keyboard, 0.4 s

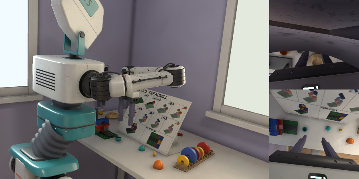R -14 446 1412, 0 100 1, 66 1 -75, 70. L -200 511 1962, 0 100 0, 53 0 85, 46. Base. Camera 584, 1 19 98, 100 -7 0

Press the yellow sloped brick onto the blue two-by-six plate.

R> d44 r7 s55
